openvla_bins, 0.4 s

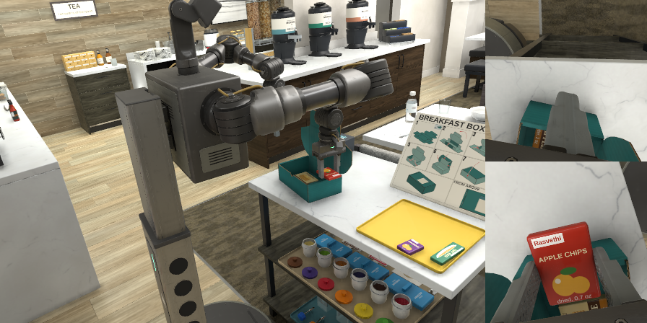R 313 39 1302, 10 91 40, -91 25 -32, 54. L 151 -124 1589, 10 91 40, 91 -25 34, 0. Base. Camera 719, -10 -91 -41

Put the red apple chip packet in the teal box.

108 127 189 128 128 128 117 128 128 128 128 128 128 5 128 128 128
